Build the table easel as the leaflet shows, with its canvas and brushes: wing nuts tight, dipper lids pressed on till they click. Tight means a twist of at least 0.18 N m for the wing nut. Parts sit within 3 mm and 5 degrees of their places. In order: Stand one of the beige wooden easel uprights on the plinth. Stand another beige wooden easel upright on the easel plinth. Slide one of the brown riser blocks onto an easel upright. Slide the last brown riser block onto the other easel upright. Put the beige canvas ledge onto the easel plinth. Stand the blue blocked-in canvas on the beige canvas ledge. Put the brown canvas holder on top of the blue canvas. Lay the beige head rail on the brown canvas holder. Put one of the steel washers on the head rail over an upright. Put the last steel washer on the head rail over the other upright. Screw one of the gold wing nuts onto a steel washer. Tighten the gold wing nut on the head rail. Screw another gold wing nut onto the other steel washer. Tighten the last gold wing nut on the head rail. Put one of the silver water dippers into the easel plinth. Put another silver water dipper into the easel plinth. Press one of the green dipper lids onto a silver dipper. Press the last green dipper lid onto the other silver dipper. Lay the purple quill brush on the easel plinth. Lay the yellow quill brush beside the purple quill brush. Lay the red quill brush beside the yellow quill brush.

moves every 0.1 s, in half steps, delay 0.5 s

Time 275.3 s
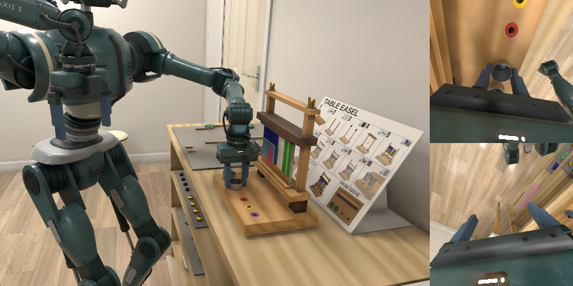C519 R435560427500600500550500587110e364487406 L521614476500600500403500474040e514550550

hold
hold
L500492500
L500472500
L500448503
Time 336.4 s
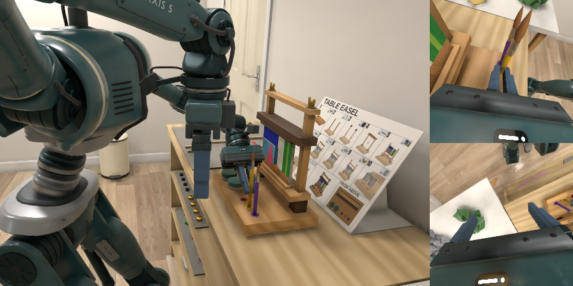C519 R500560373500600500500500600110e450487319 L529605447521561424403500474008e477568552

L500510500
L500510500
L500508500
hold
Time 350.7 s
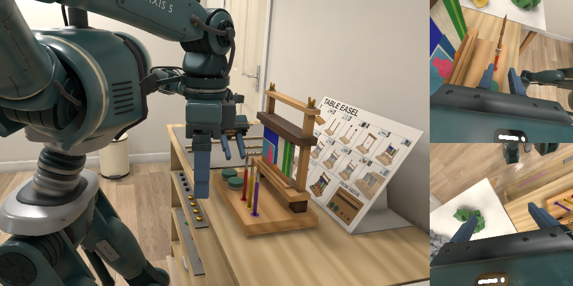C519 R500560373500600500500500600110e450487319 L517583466521562424404500473031e460553567

L481460510
L493480504
hold
hold
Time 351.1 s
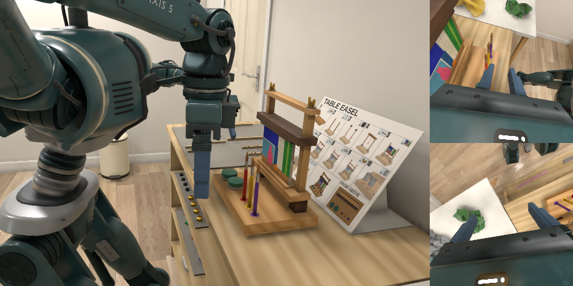C519 R500560373500600500500500600110e450487319 L509568467521562424404500473031e456545570

hold
hold
hold
hold
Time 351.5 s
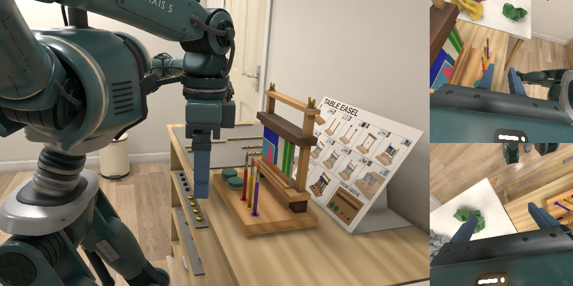C519 R500560373500600500500500600110e450487319 L508564468521562424404500474031e454542571

hold
hold
hold
hold
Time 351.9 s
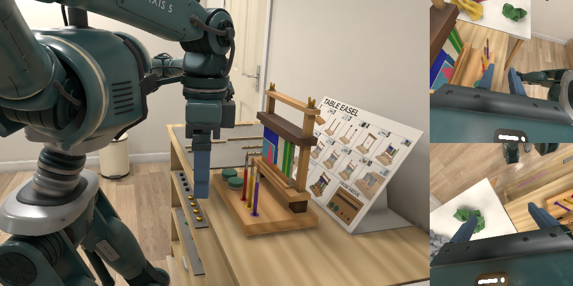C519 R500560373500600500500500600110e450487319 L508564468521562424404500474031e454542571

hold
hold
hold
hold
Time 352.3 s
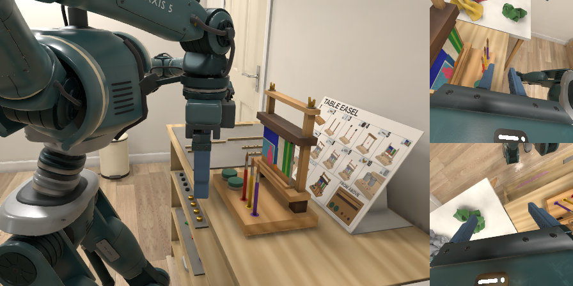C519 R500560373500600500500500600110e450487319 L508564468521562424404500474031e454542571

done
